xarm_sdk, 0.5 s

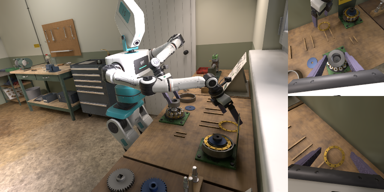R 726 -102 869, 39 31 -87, 61 -79 -1, 125. L 402 -95 934, 52 -15 -84, -27 -96 0, 75. Base. Camera 755 -1018 1363, -49 79 -36, 87 48 -12
right.set_servo_cartesian([726.3, -101.7, 868.9, -179.6, -30.0, 37.2])
right.set_gripper_position(828)
left.set_servo_cartesian([401.7, -95.1, 933.5, -179.9, -32.7, -15.9])
left.set_gripper_position(497)
base.move(0.0, 0.0, 0.0)

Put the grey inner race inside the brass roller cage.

right.set_servo_cartesian([721.6, -103.2, 830.9, -176.9, -26.4, 36.0])
left.set_servo_cartesian([400.4, -94.4, 909.6, -179.9, -32.9, -15.9])
left.set_gripper_position(430)
